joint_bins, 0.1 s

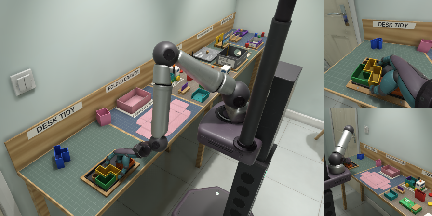R joints -36 60 27 113 32 -57 16, 374 442 39, 12 60 -79, 99 -4 12, 54, tips 15 9 124, 23 79 125, 7 78 125, -10 43 56, -22 41 51. Torso joints 730. Base. Camera -197 967 916, 44 -68 -58, -82 -57 4

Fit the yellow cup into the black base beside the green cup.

128 128 128 128 128 128 128 105 128 128 128 128 128 128 128 128 128 128 128 128 128 128 128 128 128 128 128
